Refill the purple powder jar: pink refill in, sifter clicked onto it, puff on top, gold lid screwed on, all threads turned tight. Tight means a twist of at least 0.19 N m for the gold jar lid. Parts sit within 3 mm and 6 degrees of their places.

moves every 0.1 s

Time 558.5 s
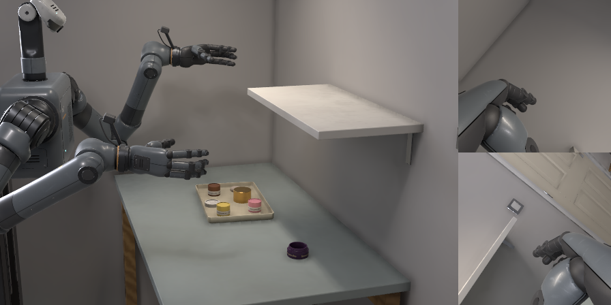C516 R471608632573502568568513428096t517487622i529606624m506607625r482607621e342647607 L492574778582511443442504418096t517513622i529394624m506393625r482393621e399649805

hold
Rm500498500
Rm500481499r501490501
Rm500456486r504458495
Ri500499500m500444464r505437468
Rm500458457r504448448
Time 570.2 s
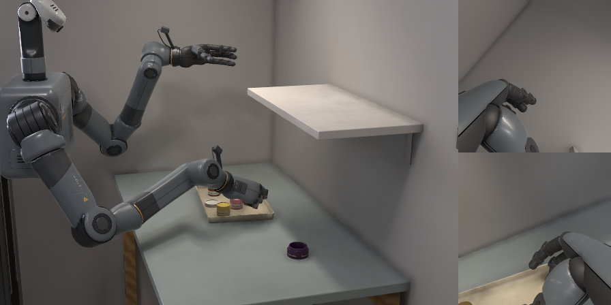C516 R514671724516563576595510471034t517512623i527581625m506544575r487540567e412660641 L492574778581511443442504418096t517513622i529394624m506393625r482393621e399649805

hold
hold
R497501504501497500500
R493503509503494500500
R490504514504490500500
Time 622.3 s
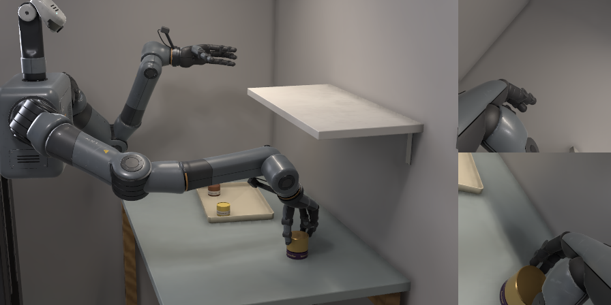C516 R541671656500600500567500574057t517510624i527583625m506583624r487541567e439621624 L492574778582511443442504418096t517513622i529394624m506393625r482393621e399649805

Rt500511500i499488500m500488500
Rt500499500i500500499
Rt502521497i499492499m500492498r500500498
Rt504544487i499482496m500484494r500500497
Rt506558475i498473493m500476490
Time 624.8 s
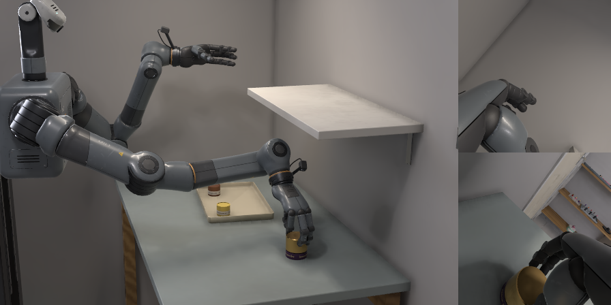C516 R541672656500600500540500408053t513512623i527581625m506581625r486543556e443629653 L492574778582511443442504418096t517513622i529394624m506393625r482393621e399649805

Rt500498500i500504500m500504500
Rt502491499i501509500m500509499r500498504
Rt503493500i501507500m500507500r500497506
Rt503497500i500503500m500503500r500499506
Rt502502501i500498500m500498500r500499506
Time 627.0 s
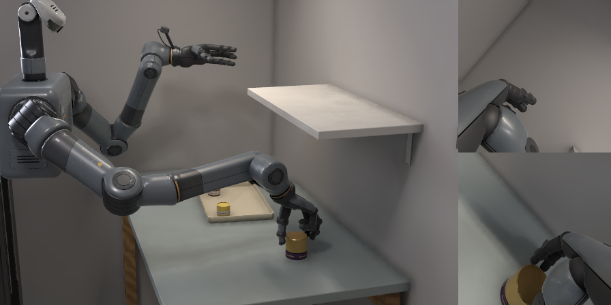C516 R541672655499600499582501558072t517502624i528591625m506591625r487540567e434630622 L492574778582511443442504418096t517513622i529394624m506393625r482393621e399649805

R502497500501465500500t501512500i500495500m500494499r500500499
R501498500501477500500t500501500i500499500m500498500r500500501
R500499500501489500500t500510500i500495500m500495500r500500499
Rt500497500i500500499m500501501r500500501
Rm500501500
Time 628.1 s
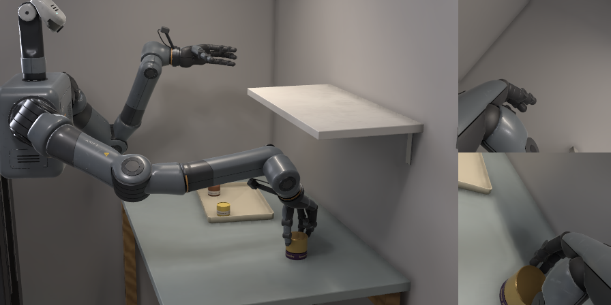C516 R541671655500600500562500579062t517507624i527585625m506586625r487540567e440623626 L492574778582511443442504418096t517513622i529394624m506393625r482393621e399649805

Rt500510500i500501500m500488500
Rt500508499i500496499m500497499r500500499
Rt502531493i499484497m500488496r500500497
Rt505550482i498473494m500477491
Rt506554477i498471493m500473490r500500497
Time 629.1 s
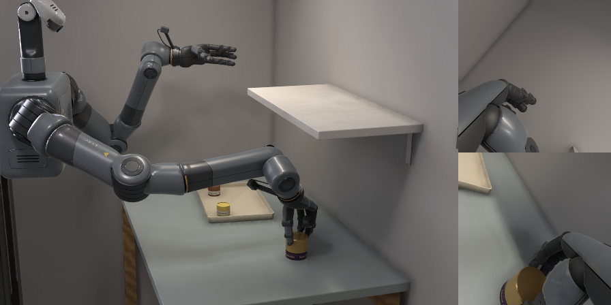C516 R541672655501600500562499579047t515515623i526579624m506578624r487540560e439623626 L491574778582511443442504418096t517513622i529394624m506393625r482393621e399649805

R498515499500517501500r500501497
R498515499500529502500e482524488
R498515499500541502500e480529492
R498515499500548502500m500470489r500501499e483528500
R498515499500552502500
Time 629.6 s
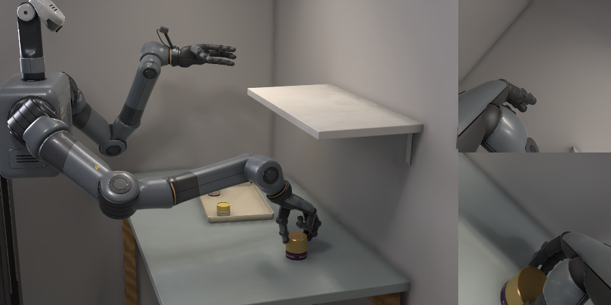C516 R541672655501600500592499539047t514515623i526579624m506579624r487541557e432634622 L491574778582511443442504418096t517513622i529394624m506393625r482393621e399649805

R498515499499554502500
R497515499499554501500
R497515500500554501500
R498514500500555502500
R498514500500551502500
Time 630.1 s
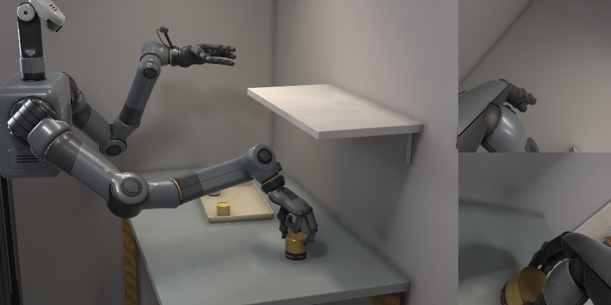C516 R541672655502600501576499435047t514515623i526579624m506579624r487542557e436637639 L491574778582511443443504418096t517513622i529394624m506393625r482393621e399649805

R497514500499540502500
R497511500500527502500t505536490i498480496m500481495r500501500
R498505500500513502500t501507500i500496500m500496500r500501500
R499501499t500499500i500501500m500501500r500499500
R500501499500501501500t500499500i500502500m500501500r500499500
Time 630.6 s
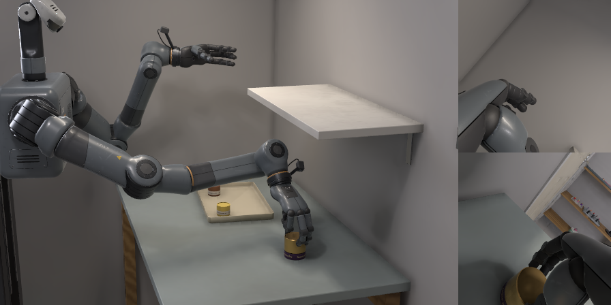C516 R540672655500600500543500410051t514512623i527579625m506579625r486543557e442631651 L492574778582511443442504418096t517513622i529394624m506393625r482393621e399649805

Rt500500499i500502500m500502500
Rt500499500i500502500m500502500
Rt501493500i501507500m500507500r500499503
R500500500t502493500i501508500m500508500r500499505
Rt502497500i500505500m500505500r500499505
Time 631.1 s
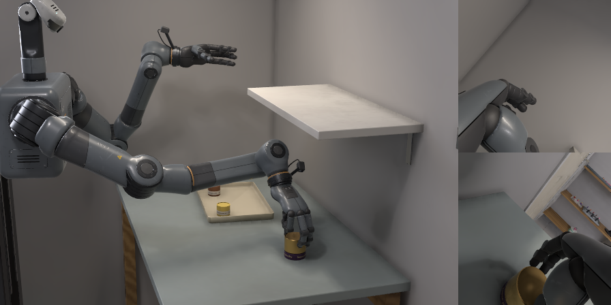C516 R540672655500600500543500410064t515506623i527587625m506586625r487541560e442631652 L492574778582511443442504418096t517513622i529394624m506393625r482393621e399649805

Rt502501500i500500501m500501500r500499506
R499499500500496500500t501497500i500504500m500504500r500500505
R499500500500485500500i500503500m500503500e493510480
R500500499500472500500
R500500498501459500500r500500501
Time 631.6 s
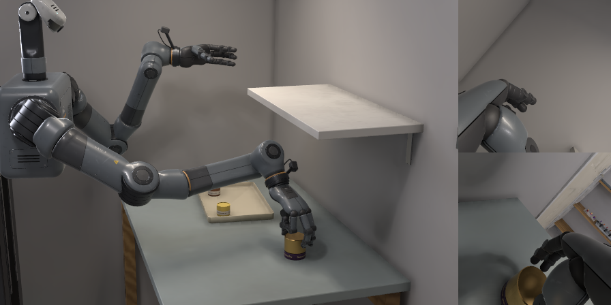C516 R540672655500600499562500421071t516503623i528591625m506591625r487541566e439635644 L492574778582511443442504418096t517513622i529394624m506393625r482393621e399649805

R499500499501449500500
R499499499500446500500e481506457
R500499499500446500500
R500499499501445500500
R500499499501446500500
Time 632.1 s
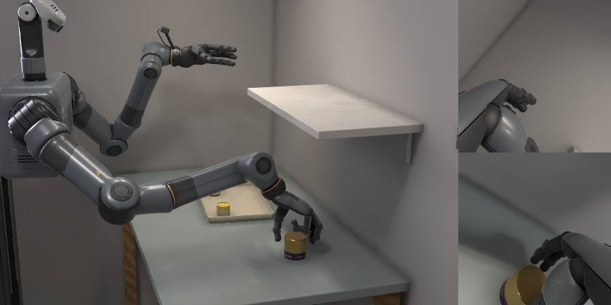C516 R540672655500600499600500509072t516502623i528591625m506591625r487540567e431636624 L492574778581511443442504418096t517513622i529394624m506393625r482393621e399649805

R501498499501448500500
R501498500501452501500t500502501i500498500m500498500
R501498500501461500500t501508501m500497500r500500499e520475510
R501498500501472500500t500502500i500498500m500498500r500499500
R500498500501485500500t500507500i500497500m500498500r500500499
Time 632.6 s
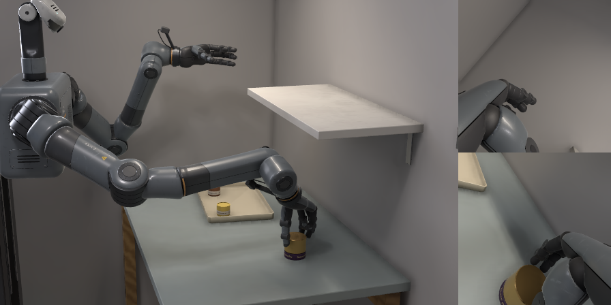C516 R540672654500600499563500577065t517507624i527589625m506589625r487540566e439625625 L492574778582511443443504418096t517513622i529394624m506393625r482393621e399649805

Rt500498500i500499500m500500499r500500501
Rm500501500
R500500499m500501500
Rt500503500i500497500m500496501
R499500500t500509500i499491500m500490500
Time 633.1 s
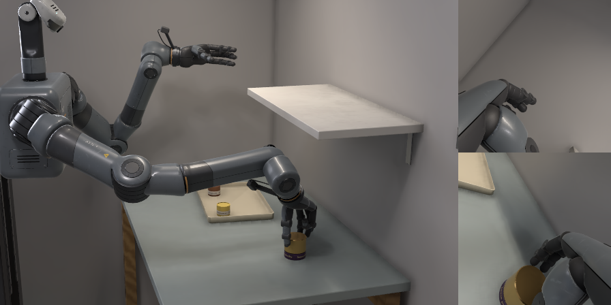C516 R540672654500600500560500580065t517506624i527587625m506588625r487540567e439624626 L492574778582511443442504418096t517513622i529394624m506393625r482393621e399649805

Rt500504500i500495500m500495500
R499500499t500503500i500495500m500495500
Rt500498500i500500499m500495500
Ri500500499
Ri500499500m500499500
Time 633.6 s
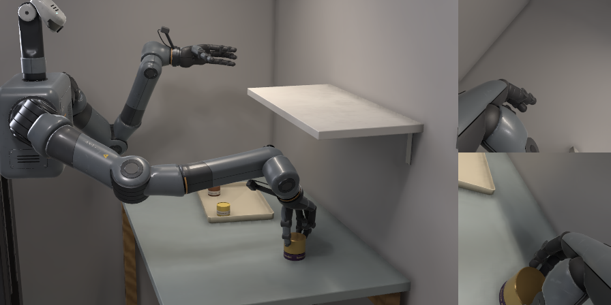C516 R540672654500600500560500580054t517510624i527581624m506579625r487540567e439624626 L492574778582511443442504418096t517513622i529394624m506393625r482393621e399649805

Rt501525496i499488499m500491497r500500498
Rt504546487i498477497m500481494r500500497
Rt506556477i498471493m500472489
R500501500r500500497
R499508500t507555476i497468491m500469488r500500497
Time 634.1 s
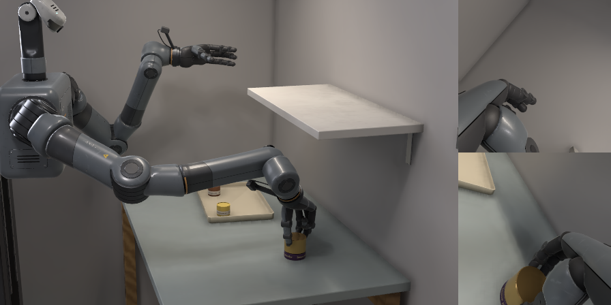C516 R540672654500600500560500580047t516515623i526579624m506578624r487540564e439624626 L492574778582511443442504418096t517513622i529394624m506393625r482393621e399649805

R498514500500502500500r500500497
R498515500499512501500r500500497
R498515500499524502500t509555475m500470489r500500497
R498515499500537501500e478530490
R498515499500547501500r500501497e479532497
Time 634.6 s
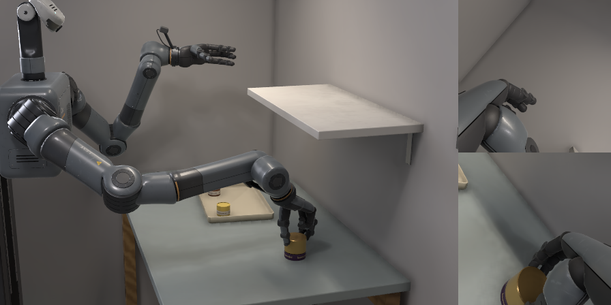C516 R540672654501600500578499562047t513515623i526578624m506578624r487540560e433631622 L491574778582511443442504418096t517513622i529394624m506393625r482393621e399649805

R498515499500552502500e485527506
R498515499500554502500
R498515499500555501500t510555475r500501499
R497514500499556501500
R497514500499556502500
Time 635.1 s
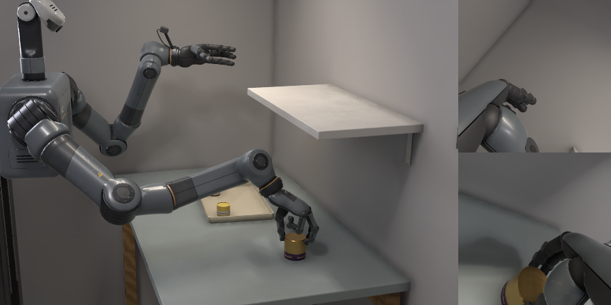C516 R540672655502600501591499459047t513515623i526578624m506579624r487542557e432640632 L491574779582511443443504418096t517513622i529394624m506393625r482393621e399649805

R498514500500554502500
R498514500500545502500
R498513500500534502500t508547483i498475494m500475492r500501500
R498508500500519502500t502519497i499490499m500490498
R498502500500507502500t500499500i500501500m500500501r500499500
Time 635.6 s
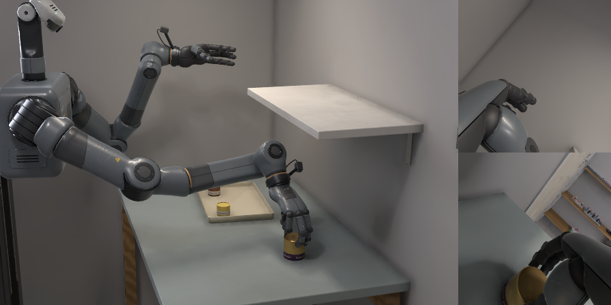C516 R539672655501600500542499409048t513515623i526579624m506579624r486543557e441632651 L491574778582511443443504418096t517513622i529394624m506393625r482393621e399649805

R499501500t500499500m500501500r500499500
R500501500t500499500i500502500m500502500
Rt500499500i500502500m500502500
Rt501497500i500505500m500505500r500500501
Rt503492500i501509500m500508500r500499505
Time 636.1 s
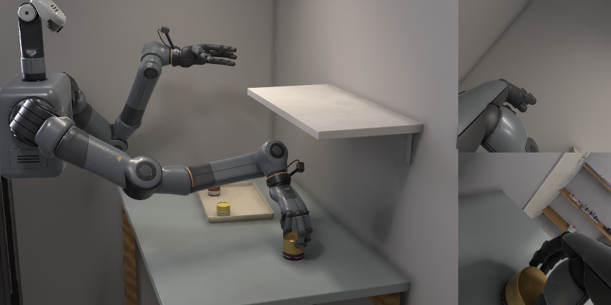C516 R539672655500600500541500409057t513510623i527584624m506584625r487542557e441632652 L492574778582511443442504418096t517513622i529394624m506393625r482393621e399649805

Rt503495500i501506500m500506500r500498506
Rt502499500i500502500m500502500r500498506
R499500500500499500500t501498500i500502500m500502500r500500505
R499499500500490500500t501496500i500503500m500503500
R500499499500478500500r500501503e489514473
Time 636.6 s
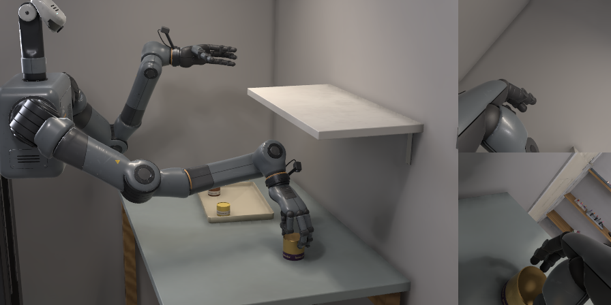C516 R539672655500600500551500414070t516504623i528590625m506590625r487540565e440633650 L492574778582511443442504418096t517513622i529394624m506393625r482393621e399649805

R500500499500463500500t501498500i500501500
R499500499500452500500r500500501
R499499499501447500500
R500499499501445500500e484500460
R500499500501445500500
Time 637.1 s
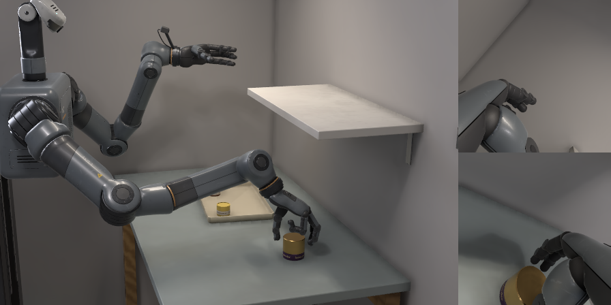C516 R539672654500600499599500489072t517503623i528591625m506591625r487541567e431639629 L492574778581511443442504418096t517513622i529394624m506393625r482393621e399649805

R500499500501446500500
R500499499501447500500
R501498499501448500500t500502500i500498500m500498500
R501498499501456500500t500506501i500497501
R501498500501467500500t500502500i500498500m500499500
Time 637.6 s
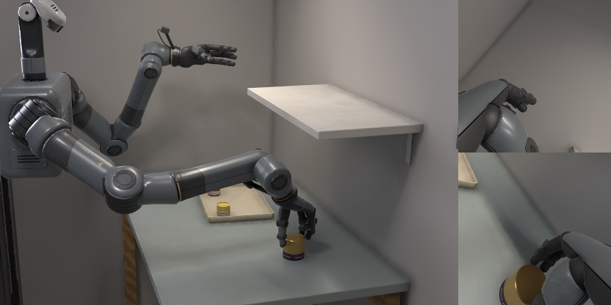C516 R539672654500600499574501567069t517504623i527589625m506590625r487541567e435629623 L492574778582511443442504418096t517513622i529394624m506393625r482393621e399649805

R500499501501481500500m500499500
R500498501501493500500
R500499500
R500499500500500500500
Rt500503500i500498500m500498500
Rt500508500i499492500m500493500
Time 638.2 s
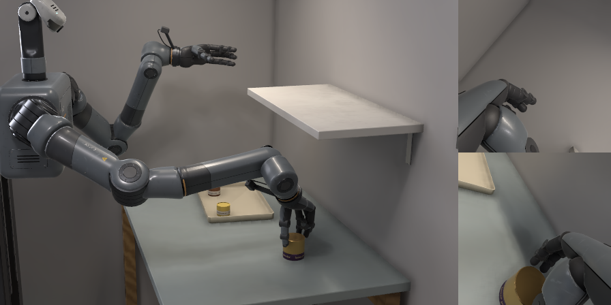C516 R539672654500600500561500579066t517505623i527588625m506588625r487541567e438626626 L492574778582511443442504418096t517513622i529394624m506393625r482393621e399649805

R499500499t500506500i499494500m500495500
Rt500506500i499495500m500495500
Rt500504500i500495500m500495500
Rt500504500m500495500
Rt500499500i500501500m500495500
Rt500506500i500497500m500497499
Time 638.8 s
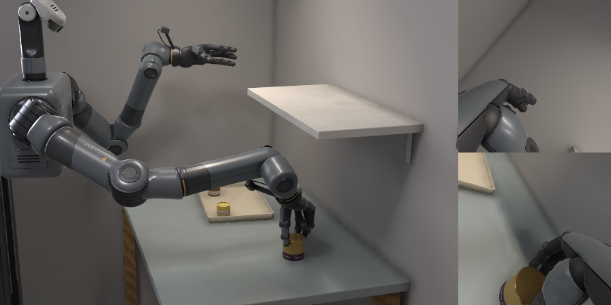C516 R539672654500600500561500579052t517512623i527581625m506580625r487541567e438626626 L492574778582511443442504418096t517513622i529394624m506393625r482393621e399649805

Rt502530494i499486498m500487496r500500498
Rt505550483i498475495m500478492r500500497
Rt507556476i498471492m500473490
R499506500r500500497
R499513500500501500500t508555475i497468491m500470489r500500497
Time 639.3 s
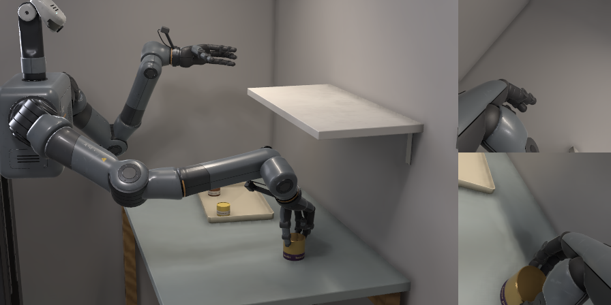C516 R539672654501600500561499579047t516516623i527579624m506579624r487541563e438626626 L491574778582511443442504418096t517513622i529394624m506393625r482393621e399649805

R498514499499515501500
R498515499499533501500r500500497
R498515499500543501500
R498514499501544501500
R498514500500530501500t509555474r500501497
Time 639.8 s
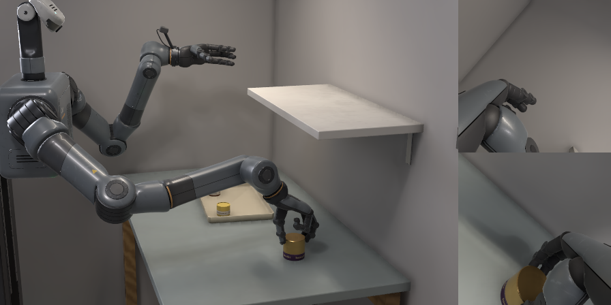C516 R539672654502600500596498528047t515516623i526579624m506579624r487541559e430635621 L491574778582511443442504418096t517513622i529394624m506393625r482393621e399649805

R498514500500512501500
hold
hold
R499520498t510555475r500501499
R498526498500502502500
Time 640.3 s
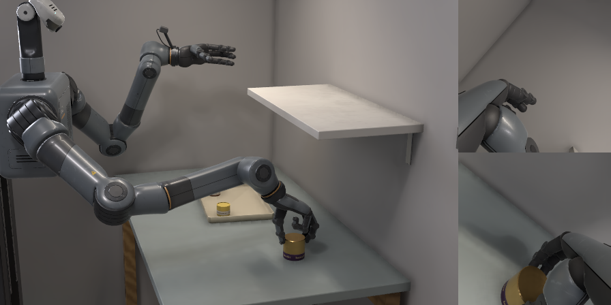C516 R539672654503600500597497523047t513516623i526579624m506579624r487542557e430636622 L491573779582510443442504418096t517513622i529394624m506393625r482393621e399649805

R498527498500511502500
R499526497500523503500
R499526497500534504500
R498526497500541504500
R498526497500544503500
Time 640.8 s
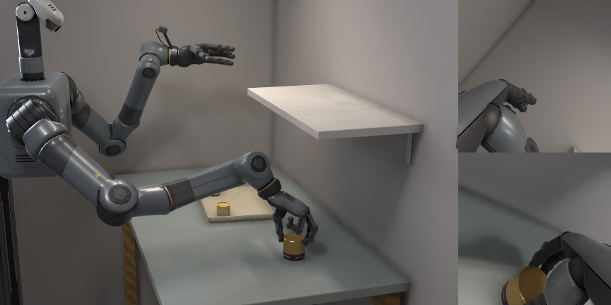C516 R539673655503600500595497470047t513516623i526579624m506579624r486543556e430640628 L490573779582510443443504418096t517513622i529394624m506393625r482393621e399649805

R498526497500545503500
R498526497500545503500
R498526496501544503500
R498526496501538503500
R498526497501529503500
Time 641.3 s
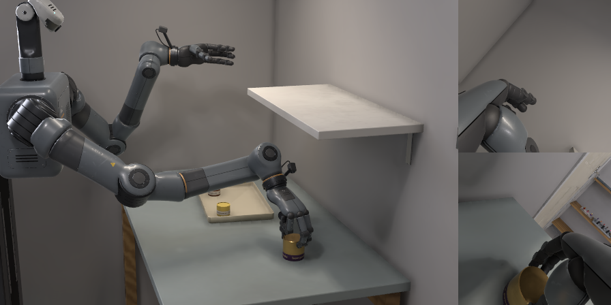C516 R539673654503600499549498413046t509516622i526578624m506580624r486543556e439636647 L490573779582510443443504418096t517513622i529394624m506393625r482393621e399649805

R497526497500517504500
R497526497501507504500
hold
hold
R498512498501502503500t507531493i499484498m500484497
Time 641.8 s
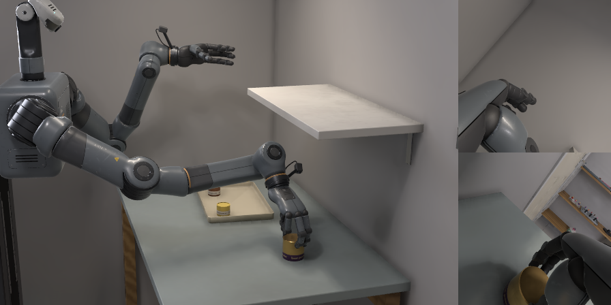C516 R539673654502600499541498409047t509516622i526578624m506580624r486543556e441633652 L490573779582510443442504418096t517513622i529394624m506393625r482393621e399649805

R499500498t499500500i500499500m500499500
R500498498t499499500i500501500m500501500
R498498499t499501500i500500499m500500499
Rt500502500i500501500m500501500
R498499500t500501499i500501500m500501500
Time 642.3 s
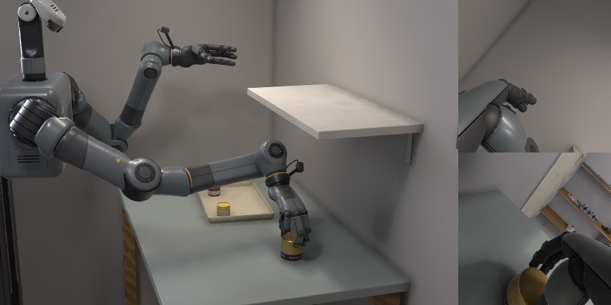C516 R538672654500600499540500408052t508513623i527580624m506582624r486543556e441633652 L492574778581511443442504418096t517513622i529394624m506393625r482393621e399649805

Rt502494499i501508500m500507500r500499502
Rt506490500i501511500m500511500r500498506
Rt508492501i501508500m500508500r500498508
R500498500t506497501
R500492500t503499501i500501501m500501501r500500504
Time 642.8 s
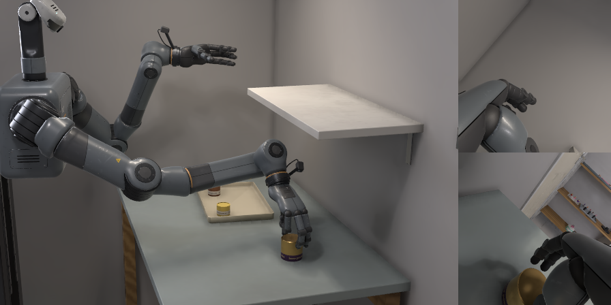C516 R538671654500600500540500408070t516504623i528590624m506592624r487540564e441633651 L492574778582511443442504418096t517513622i529394624m506393625r482393621e399649805

R499486501t501498500i500502500m500502500r500500503e502496494
R494482504t500498500i500500501m500501500e500499492
R487480508m500499500e496505494
R479482514i500499500
R474485518
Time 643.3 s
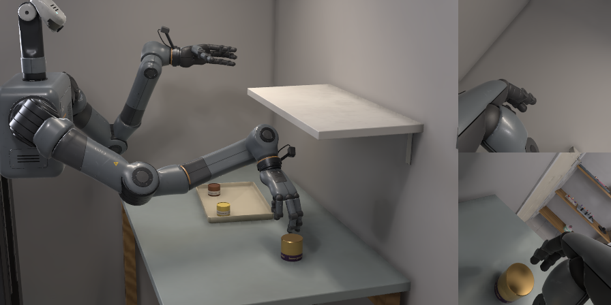C516 R532662658500600500540500408072t516503623i528590625m506592625r487540567e440634648 L492574778582511443442504418096t517513622i529394624m506393625r482393621e399649805

R472486520
R474487519
R479489516e493511508
R485491511500500500500e489517530
R491496505e490514531
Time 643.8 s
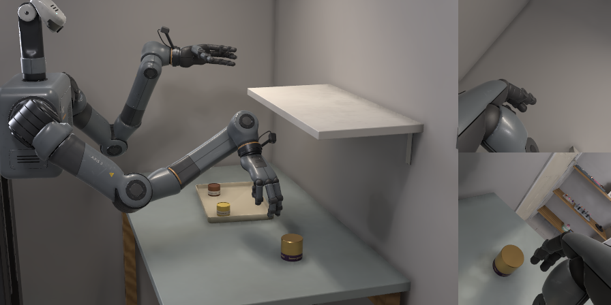C516 R520655667501600500540500408072t516502623i528590625m506591625r487540567e435642654 L492574778582511443442504418096t517513622i529394624m506393625r482393621e399649805

Re495505515
R500501500500500501500
hold
R500500500
hold
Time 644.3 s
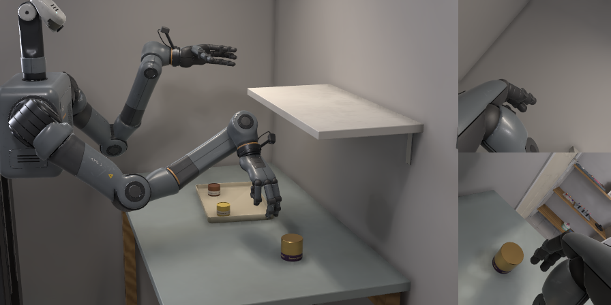C516 R520656667500600500540500408072t516502623i528590625m506591625r487540567e433643657 L492574778582511443442504418096t517513622i529394624m506393625r482393621e399649805

hold
hold
hold
hold
hold
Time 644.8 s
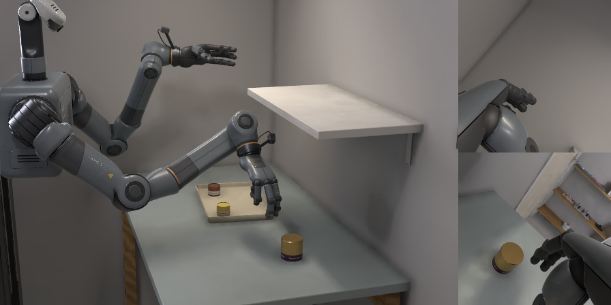C516 R520656667500600500540500408072t516502623i528590625m506591625r487540567e433643657 L492574778582511443442504418096t517513622i529394624m506393625r482393621e399649805

hold
hold
hold
hold
hold
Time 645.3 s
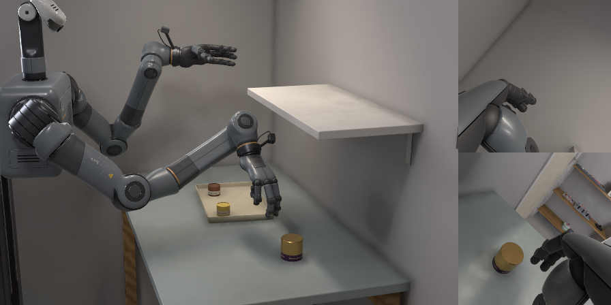C516 R520656667500600500540500408072t516502623i528590625m506591625r487540567e433643657 L492574778582511443442504418096t517513622i529394624m506393625r482393621e399649805

done
